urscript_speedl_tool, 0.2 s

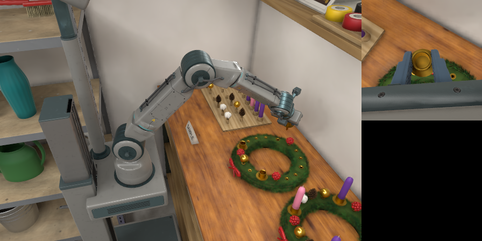R 443 751 959, 42 75 50, 76 0 -65, 28. Base. Camera 909, -1 61 79, 100 2 0

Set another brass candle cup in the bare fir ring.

speedl(in_tool([-0.172, 0.160, -0.074, -0.01, -0.01, 0.04]), a=5)
rq_move(197)
set_base([0.000, 0.000, 0.00])
